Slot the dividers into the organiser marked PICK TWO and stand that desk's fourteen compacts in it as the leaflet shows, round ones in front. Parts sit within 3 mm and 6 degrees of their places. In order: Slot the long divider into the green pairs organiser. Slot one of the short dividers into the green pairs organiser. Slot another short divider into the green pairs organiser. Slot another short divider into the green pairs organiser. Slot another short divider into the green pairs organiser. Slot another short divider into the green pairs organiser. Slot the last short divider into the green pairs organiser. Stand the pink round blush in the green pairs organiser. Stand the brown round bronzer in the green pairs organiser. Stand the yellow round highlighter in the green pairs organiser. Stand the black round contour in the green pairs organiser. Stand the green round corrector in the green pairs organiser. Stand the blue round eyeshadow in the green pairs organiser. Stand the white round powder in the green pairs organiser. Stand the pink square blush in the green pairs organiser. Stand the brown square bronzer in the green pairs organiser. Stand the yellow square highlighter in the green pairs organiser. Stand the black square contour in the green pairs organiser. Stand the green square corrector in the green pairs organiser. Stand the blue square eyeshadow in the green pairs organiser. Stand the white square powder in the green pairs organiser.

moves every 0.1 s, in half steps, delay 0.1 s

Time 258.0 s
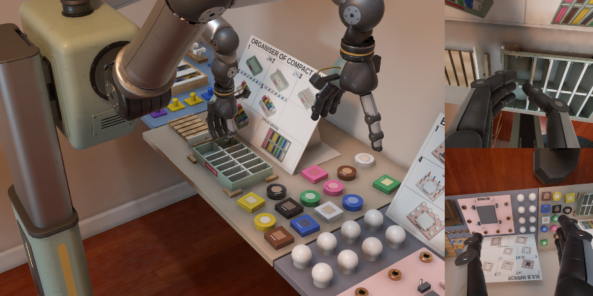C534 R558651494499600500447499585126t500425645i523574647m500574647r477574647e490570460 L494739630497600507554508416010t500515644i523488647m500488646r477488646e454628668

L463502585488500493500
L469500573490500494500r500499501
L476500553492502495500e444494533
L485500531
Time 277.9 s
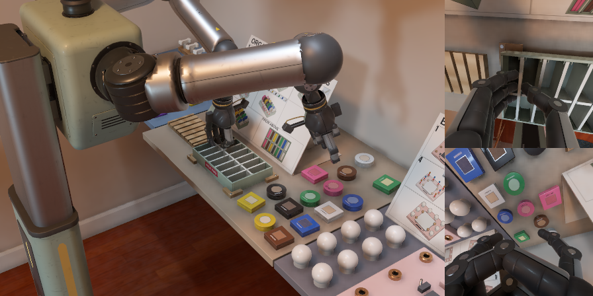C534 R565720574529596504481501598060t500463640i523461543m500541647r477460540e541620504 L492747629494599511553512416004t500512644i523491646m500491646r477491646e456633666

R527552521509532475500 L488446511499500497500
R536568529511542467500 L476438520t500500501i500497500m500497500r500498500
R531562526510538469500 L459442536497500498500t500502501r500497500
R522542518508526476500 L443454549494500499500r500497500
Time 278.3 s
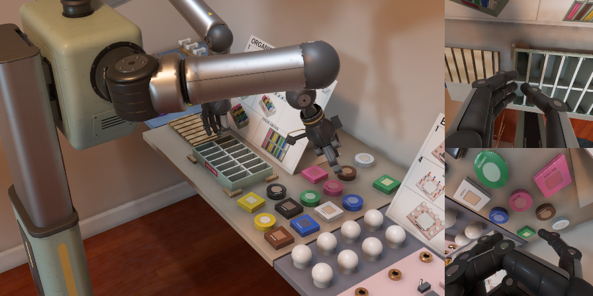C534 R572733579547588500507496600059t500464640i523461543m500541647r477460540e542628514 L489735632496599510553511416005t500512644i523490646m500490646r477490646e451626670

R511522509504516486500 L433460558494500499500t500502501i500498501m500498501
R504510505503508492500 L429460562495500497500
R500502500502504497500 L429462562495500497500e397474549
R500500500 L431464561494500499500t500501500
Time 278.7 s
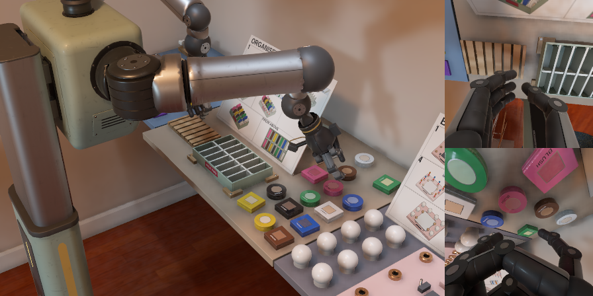C534 R574738581555584497517493598059t500464640i523461543m500541647r477460540e541634522 L475727645499600506554506416009t500514645i523487647m500487647r477487646e432620683

L431462561494500499500
L435464559496500500500
L443470549496500500500
L456478536
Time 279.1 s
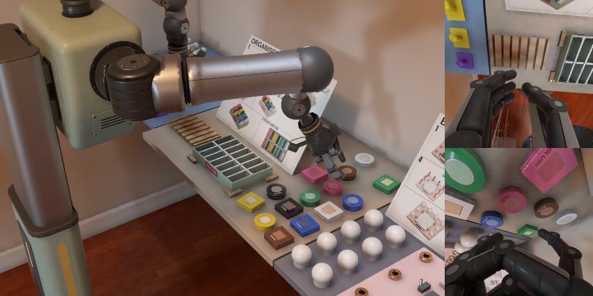C534 R575738581555584497517492598059t500464640i523461543m500541647r477460540e541635522 L461719658500600502554501416010t500514645i523487647m500487647r477487646e406616691

L471484524
L483488513500498500500
L491494506
L495496504500500500500
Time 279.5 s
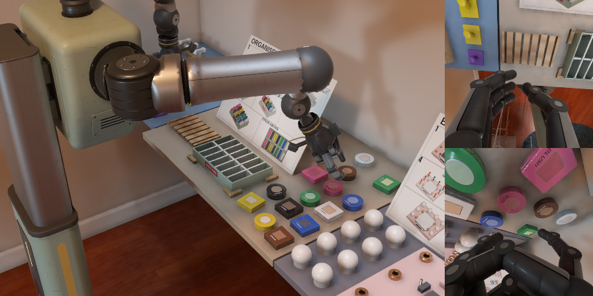C534 R575738581555584497517492598059t500464640i523461543m500541647r477460540e541635522 L455716663500600500554500416010t500515645i523487647m500487647r477487646e394617692

hold
hold
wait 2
R499498497
R500498496 L500498496
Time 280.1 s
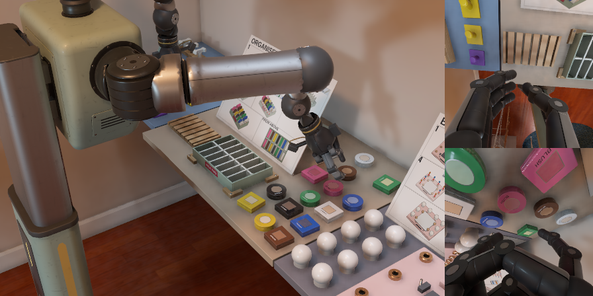C534 R575738581555584497517492598059t500464640i523461543m500541647r477460540e541635522 L455716664500600500554500416010t500515645i523487647m500487647r477487646e393617692

hold
R500500496
hold
hold
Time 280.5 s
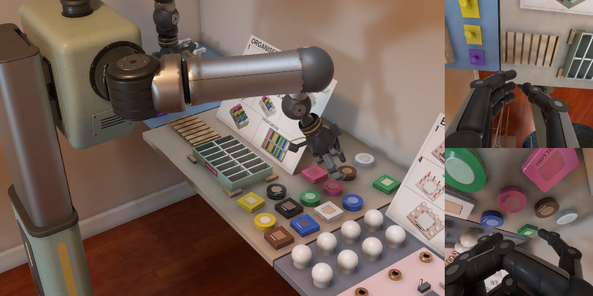C534 R575738581555584497517492598059t500464640i523461543m500541647r477460540e541635522 L455716664500600500554500416010t500515645i523487647m500487647r477487646e393617692

R494504499500498500500e500498507
R488514497500494500500
R479526496500490500500
R471536494500486500500
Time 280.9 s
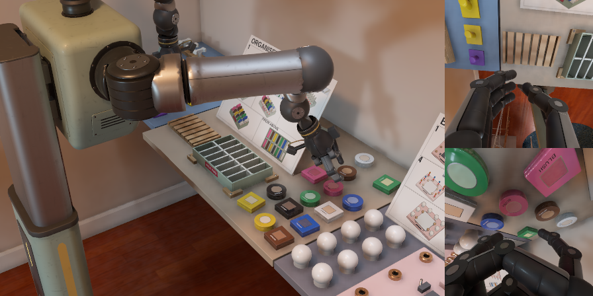C534 R573740580555583498514492599059t500464640i523461543m500541647r477460540e541634522 L455716664500600500554500416010t500515645i523487647m500487647r477487646e393617692

R473542495500486500500
R478544493500490500500
R488538497500494500500
R494530499
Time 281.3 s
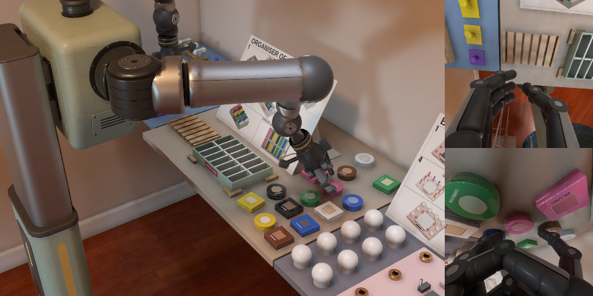C534 R568749580555584503506493600059t500464640i523461543m500541647r477460540e541639521 L455716664500600500554500416010t500515645i523487647m500487647r477487646e393617692

R498520499
R498514496
R499506497e499502506
Re500498504
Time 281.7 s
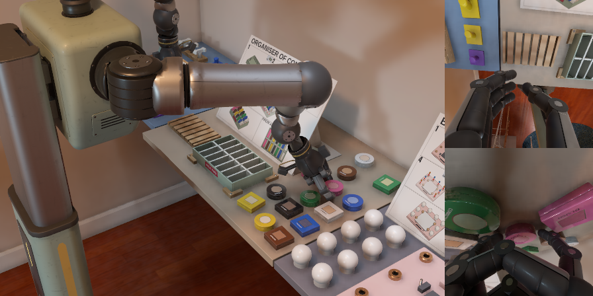C534 R568754580555584503505493600059t500464640i523461543m500541647r477460540e541643522 L455716664500600500554500416010t500515645i523487647m500487647r477487646e393617692

R498500499t500502498
hold
hold
hold
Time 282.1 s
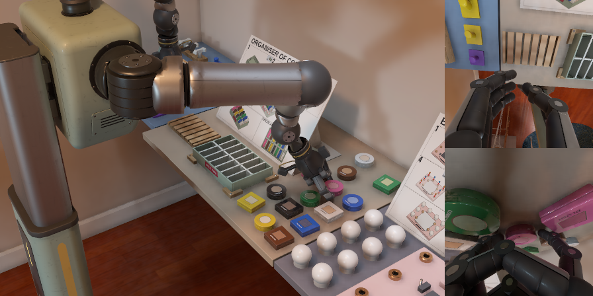C534 R568754580555584503505493600057t500466638i523461543m500541647r477460540e540643522 L455716664500600500554500416010t500515645i523487647m500487647r477487646e393617692

Rt500503499m500492500
Rt500502501m500488500
Rt500501501m500488500
Rt500501501m500488500
Rt500503499m500487499
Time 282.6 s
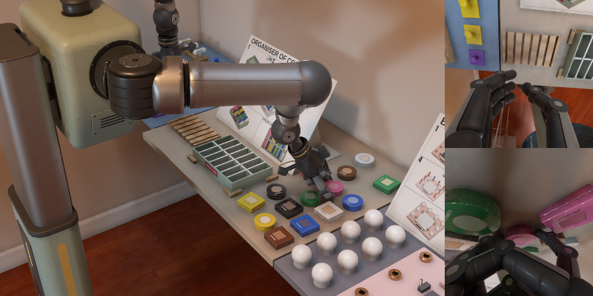C534 R568754580555584503505493600050t500467639i523461543m500535647r477460540e540643522 L455716664500600500554500416010t500515645i523487647m500487647r477487646e393617692

hold
hold
Rt500505499
Rm500490498
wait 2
R499480497502502504500
R497460498505504508500
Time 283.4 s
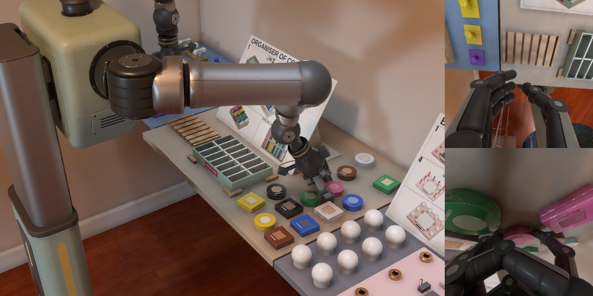C534 R568754580555584503505493600049t500465639i523461543m500532648r477460540e540642522 L455716664500600500554500416010t500515645i523487647m500487647r477487646e393617692

R489450503508506510500
R475454506509506512500e503472483
R453460515510506514500e498476496
R427470523511508516500
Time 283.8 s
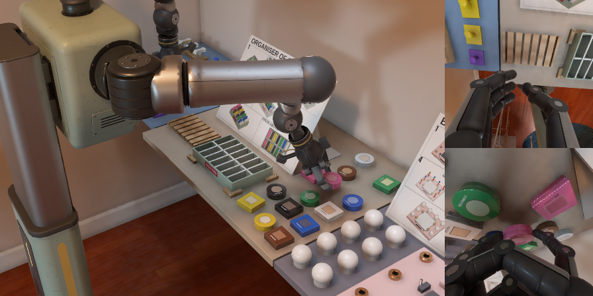C534 R565745581549587506510488599049t500465639i523461543m500532648r477460540e541637517 L455716664500600500554500416010t500515645i523487647m500487647r477487646e393617692

R403476531512510522500
R386476535515514526500
R382480535519518533500e502502504
R386480535526522542500e503508480
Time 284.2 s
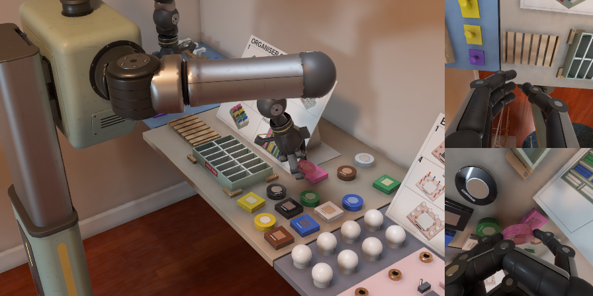C534 R545739587536593511520481596049t500465639i523461543m500532648r477460540e541636518 L455716664500600500554500416010t500515645i523487647m500487647r477487646e393617692

R402480529530524547500e502516454
R415484523530524550500
R428488521532524551500
R435490518532524551500
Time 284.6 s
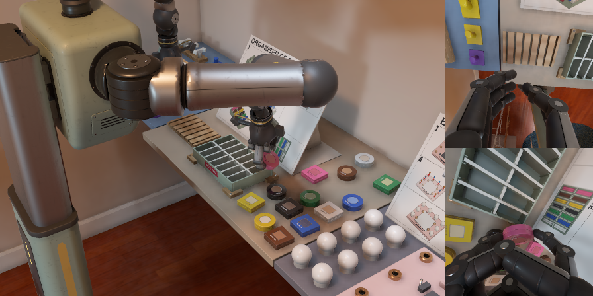C534 R523736594507596526543473586049t500465639i523461543m500532648r477460540e542638511 L455716664500600500554500416010t500515645i523487647m500487647r477487646e393617692

R438490516532524551500
R440490517533524549500
R441494515533524549500e481546429
R444498514533524549500
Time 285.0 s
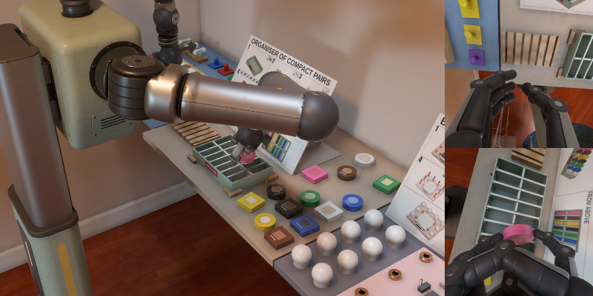C534 R508733599480585548568477570049t500465639i523461543m500532648r477460540e540648495 L455716664500600500554500416010t500515645i523487647m500487647r477487646e393617692

R450502512531524548500
R459506510527522543500
R475510506521516530500
R490508501514510518500
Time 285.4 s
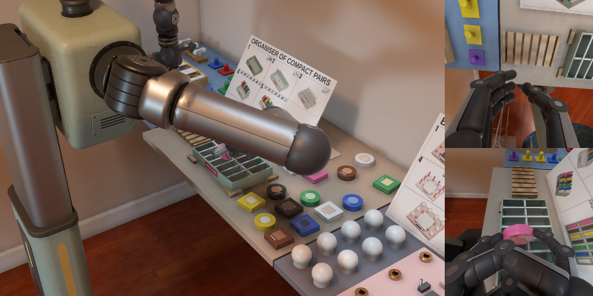C534 R497733602464563569584490553049t500465639i523461543m500532648r477460540e535659483 L455716664500600500554500416010t500515645i523487647m500487647r477487646e393617692

R496506500506506509500
R498504499502504504500
R498502499503502502500
R499502497
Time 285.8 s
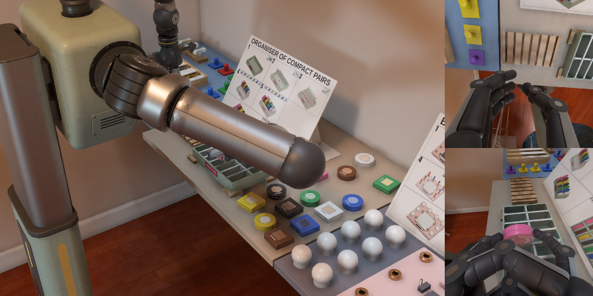C534 R495734603463556574588495548049t500465639i523461543m500532648r477460540e533663480 L455716664500600500554500416010t500515645i523487647m500487647r477487646e393617692

R499502497502500501500
hold
hold
hold
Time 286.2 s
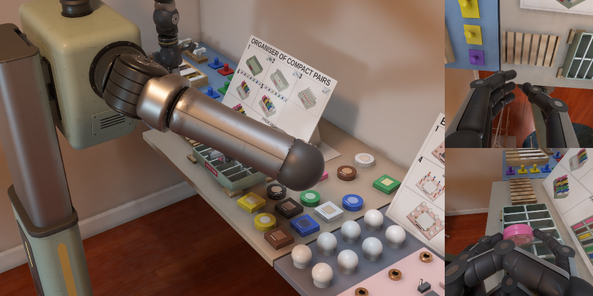C534 R495735603463554575588495547049t500465639i523461543m500532648r477460540e532663479 L455716664500600500554500416010t500515645i523487647m500487647r477487646e393617692

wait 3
R489498514
R478500531
R467502550499500502500
R459502562e510522567
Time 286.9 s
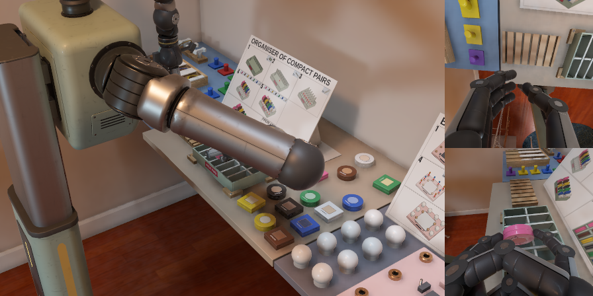C534 R493735606462554575588495547049t500465639i523461543m500532648r477460540e533665483 L455716663500600500554500416010t500515645i523487647m500487647r477487646e393617692

R460500560e506520565
R466500552e502518558
R472500537e500514545
R479500527
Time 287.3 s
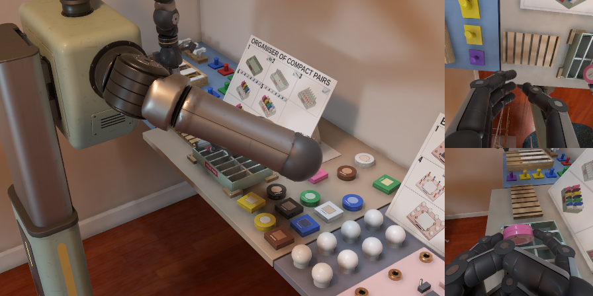C534 R485735619462554575588496547049t500465639i523461543m500532648r477460540e534670496 L455716664500600500554500416010t500515645i523487647m500487647r477487646e393617692

R486500519
R490500513
R494500506
R496502502
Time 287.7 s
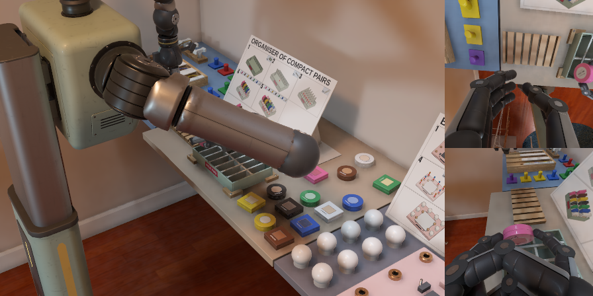C534 R482736624462554575588496547049t500465639i523461543m500532648r477460540e533672502 L455716664500600500554500416010t500515645i523487647m500487647r477487646e393617692

R497504501
R498508499
R499512497
R499512497
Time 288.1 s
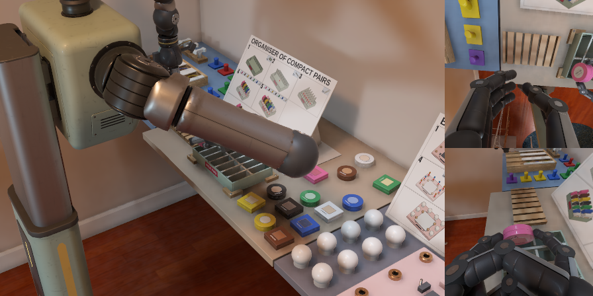C534 R481737625462554575588496547049t500465639i523461543m500532648r477460540e533673503 L455716664500600500554500416010t500515645i523487647m500487647r477487646e393617692

R498508499
hold
hold
hold
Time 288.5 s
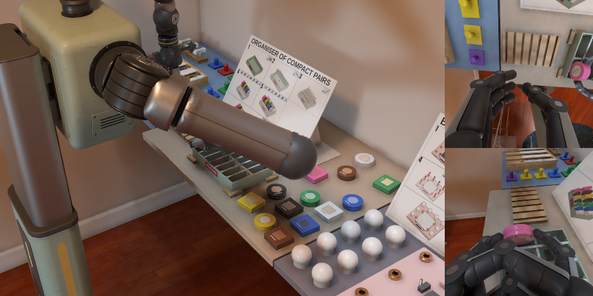C534 R481739625462554575588496547049t500465639i523461543m500532648r477460540e532674503 L455716664500600500554500416010t500515645i523487647m500487647r477487646e393617692

R499500497t500504499m500492499
R499504497
R499508497
R497510498
R497512498
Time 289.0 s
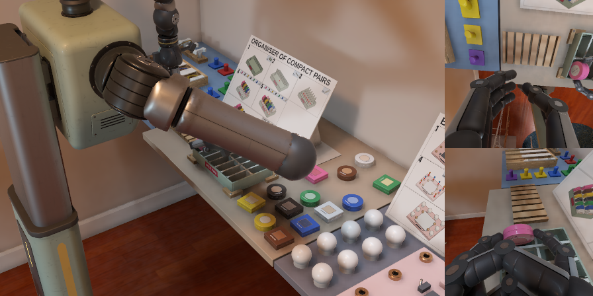C534 R481741625462554575588496547049t500465639i523461543m500532648r477460540e532675503 L455716664500600500554500416010t500515645i523487647m500487647r477487646e393617692

R498510499
R498508499
R498506499
R497504498
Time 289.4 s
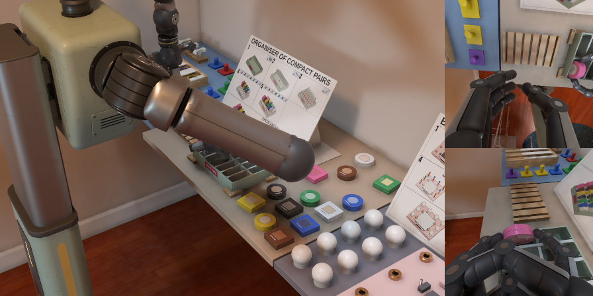C534 R481743625462554575588496547049t500465639i523461543m500532648r477460540e531676503 L455716664500600500554500416010t500515645i523487647m500487647r477487646e393617692

R499502497
hold
R499500497
hold
hold
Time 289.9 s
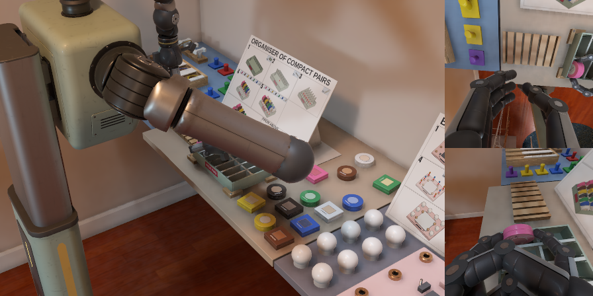C534 R481744625462554575588496547049t500465639i523461543m500532648r477460540e531677503 L455716664500600500554500416010t500515645i523487647m500487647r477487646e393617692

hold
Rt500497500i500500499m500503500r500500499
hold
Rt500498500m500503500
Rm500503500
hold
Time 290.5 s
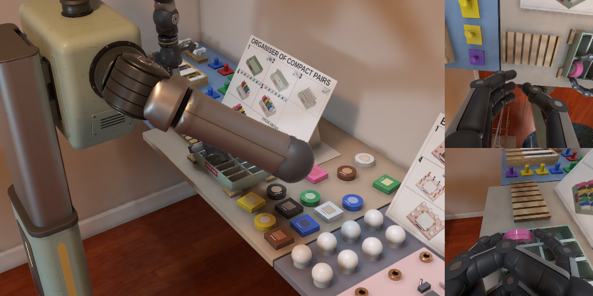C534 R480744625462554575588496547053t500463639i523458546m500535648r477457543e531677503 L455716664500600500554500416010t500515645i523487647m500487647r477487646e393617692

Rm500501499
Rm500501499
hold
Rm500502500
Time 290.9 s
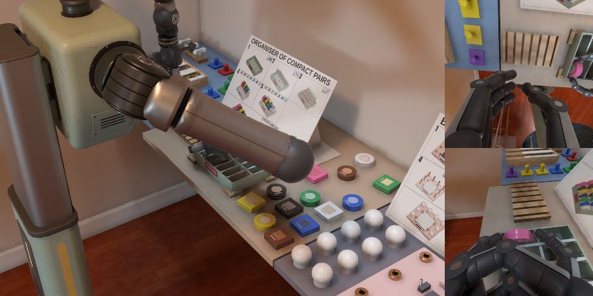C534 R480744625462554575588496547055t500463639i523458546m500536647r477457543e531677503 L455716664500600500554500416010t500515645i523487647m500487647r477487646e393617692

Rm500502500
Rm500502500
Rm500502500
R498496499m500503500
R499480497499498497500
R502462497498494492500e516468508
R507456493497492489500e521458508
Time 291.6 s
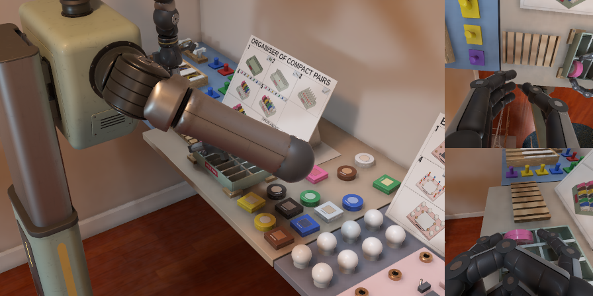C534 R480742625462555575588496548059t500463639i523458546m500540647r477457543e532676503 L455716664500600500554500416010t500515645i523487647m500487647r477487646e393617692

R514460490496492491500
R529472480496494491500
R545482469497494489500
R571494450496492488500
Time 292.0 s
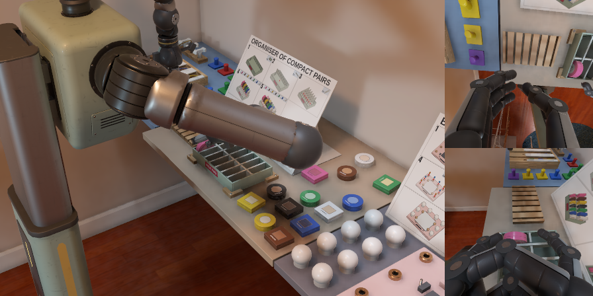C534 R484734623463559571585490552060t500463639i523458546m500541647r477457543e535667503 L455716664500600500554500416010t500515645i523487647m500487647r477487646e393617692

R598498434495490485500e511450445
R609502427495488485500e508448446
R609502427495488485500e503456450
R608504428495490485500e500462455
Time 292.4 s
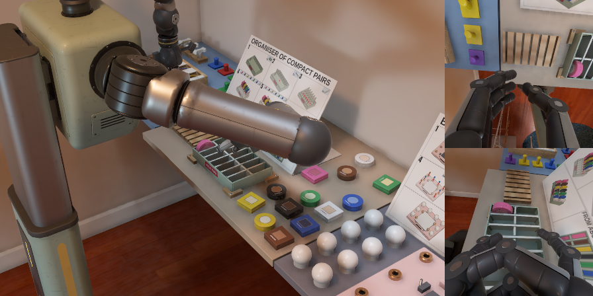C534 R504734610464565567579483559060t500463639i523458546m500541647r477457543e537658492 L455716664500600500554500416010t500515645i523487647m500487647r477487646e393617692

R607504430495490485500e500464467
R612502433494486480500
R614502442491480473500
R604502461487474464500
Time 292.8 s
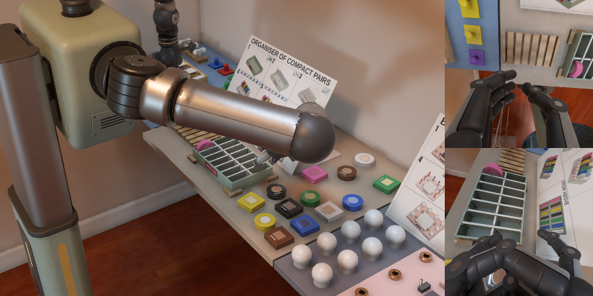C534 R528735595468572562571475566060t500463639i523458546m500541647r477457543e537650483 L455716664500600500554500416010t500515645i523487647m500487647r477487646e393617692

R596500482486470454500
R582500497484466450500e518456558
R574500506483466447500
R564500514485466448500
